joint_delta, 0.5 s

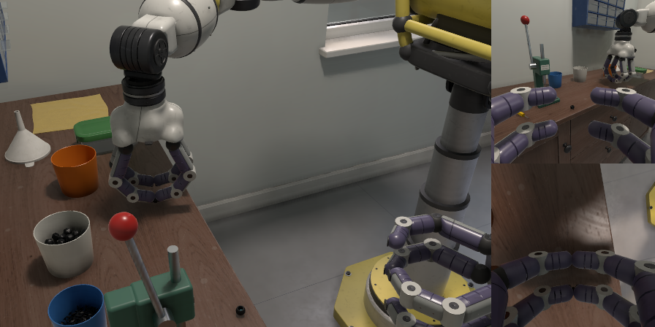R joints 92 7 -98 50 96 -86 -119, 906 -102 829, 1 -1 -100, -94 33 -1, 0, tips 29 -12 210, 29 10 210, -29 13 211, -29 -13 211. L joints 36 84 -59 116 -139 -16 -58, 726 421 949, 74 -67 -7, -67 -74 0, 50, tips 29 38 212, 29 -38 212, -29 -38 212, -29 37 212. Torso joints 565. Camera 1163 770 1468, -42 -74 -53, -87 49 0

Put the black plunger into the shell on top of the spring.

R509456489459524466833500t500501500i500498499m500496498r500504498 L502501500501499501503499t500500501i500500500m500500500r500500500 T498
